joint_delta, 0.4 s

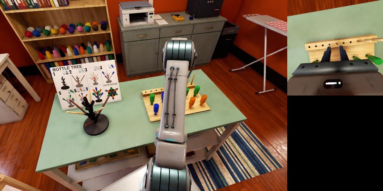R joints 36 50 -6 74 18 40 -34, 600 -420 177, 31 -9 -95, -29 -96 0, 28. Torso joints 554. Base. Head -28 46. Camera -22 111 789, 62 -33 -71, -47 -88 -1

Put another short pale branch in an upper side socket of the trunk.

R504506502494501495495500 B500500500
